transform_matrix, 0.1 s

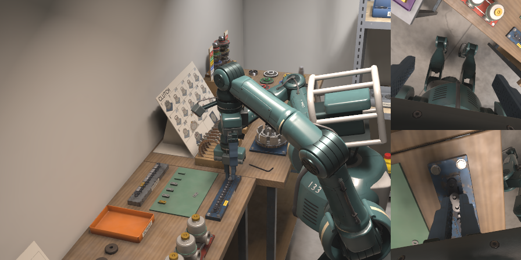R 314 -404 48, 0 0 -100, -92 38 0, 12. L 348 53 441, 0 0 -100, 0 -100 0, 110. Base. Camera 448 1205 1140, -1 -88 -48, -100 4 -6
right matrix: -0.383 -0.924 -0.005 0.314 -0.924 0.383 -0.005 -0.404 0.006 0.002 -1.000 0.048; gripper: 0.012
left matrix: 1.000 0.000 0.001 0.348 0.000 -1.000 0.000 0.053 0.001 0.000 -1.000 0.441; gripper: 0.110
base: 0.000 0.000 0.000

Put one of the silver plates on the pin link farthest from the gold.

right matrix: -0.383 -0.924 -0.004 0.314 -0.924 0.383 -0.005 -0.404 0.006 0.002 -1.000 0.046; gripper: 0.000
